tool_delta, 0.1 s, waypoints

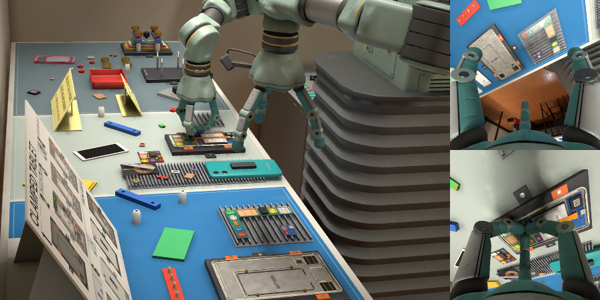R -35 670 1674, 0 100 0, 69 0 -72, 3, tips 0 -9 131, 8 4 132, -9 5 132. L 109 475 1203, 0 100 0, -22 0 97, 142, tips 0 82 147, 71 -41 147, -71 -41 147. Base. Camera 696, 2 39 92, 100 -6 0

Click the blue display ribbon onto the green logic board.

R500500504499501501498t500501500i499499499m501499499 L500500500500500500500 B499500500
